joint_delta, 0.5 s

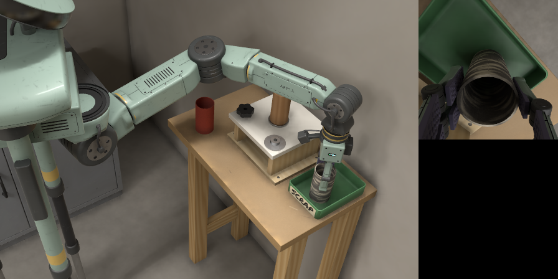R joints -27 102 89 79 -102 -93 -27, 799 -139 863, 0 0 -100, -44 -90 0, 55. Torso joints 589. Base. Camera 253 -955 1897, 20 69 -70, 97 -26 2

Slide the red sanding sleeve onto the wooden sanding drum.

R501506492495495489502515
